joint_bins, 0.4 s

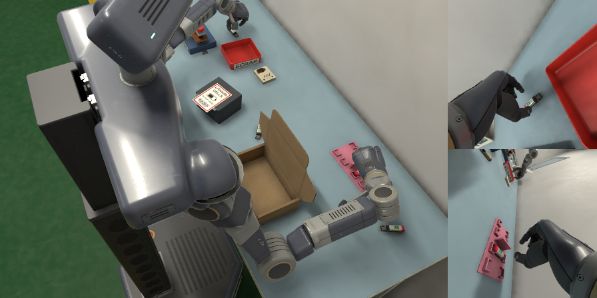R joints 38 34 -34 73 79 -70 -107, 601 -164 78, 61 27 -74, 0 94 34, 11, tips 15 29 124, 15 65 125, 7 43 74, -10 40 66, -22 39 60. L joints 65 54 -50 56 35 -53 -29, 548 621 43, -2 37 -93, -100 -7 0, 22, tips 15 -21 124, 15 -73 125, 6 -44 74, -10 -41 66, -22 -39 60. Torso joints 586. Base. Camera -37 -545 1032, 23 52 -82, 91 -42 -1

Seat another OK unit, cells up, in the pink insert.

128 128 128 128 128 128 128 27 128 128 128 128 128 128 128 128 128 128 128 128 128 128 128 128 128 128 127 128 129 128 60 128 128 128 128 128 128 128 128 128 128 128 128 128 128 128 128 128 128 128
